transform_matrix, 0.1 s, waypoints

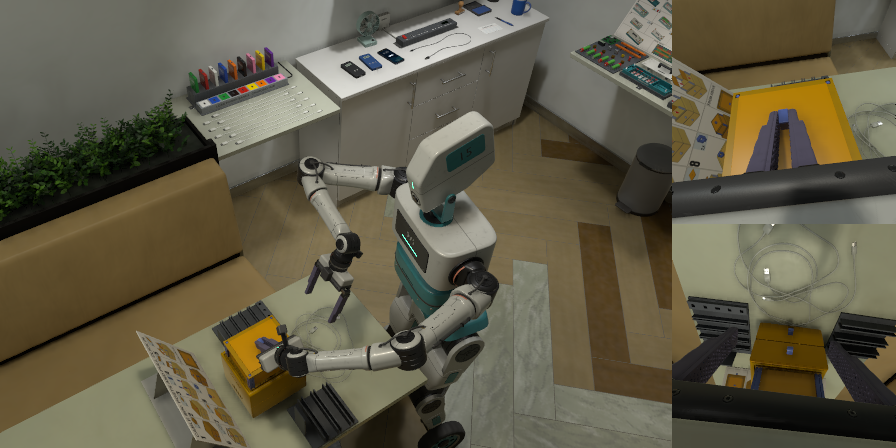R 423 -53 221, 38 8 -92, -19 98 0, 128. L 649 32 246, 19 -77 -61, -97 -23 -2, 13. Base. Camera 886 1101 1906, -28 -63 -72, -92 39 2
right matrix: -0.903 -0.195 0.384 0.423 -0.180 0.981 0.076 -0.053 -0.391 -0.001 -0.920 0.221; gripper: 0.128
left matrix: 0.126 -0.974 0.190 0.649 -0.595 -0.227 -0.771 0.032 0.794 -0.016 -0.608 0.246; gripper: 0.013
base: 0.000 0.000 0.000

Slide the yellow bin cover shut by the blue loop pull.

right matrix: -0.935 -0.108 0.337 0.416 -0.091 0.994 0.066 -0.042 -0.342 0.031 -0.939 0.202; gripper: 0.088
left matrix: 0.123 -0.975 0.186 0.649 -0.593 -0.222 -0.774 0.032 0.796 -0.015 -0.605 0.246; gripper: 0.038
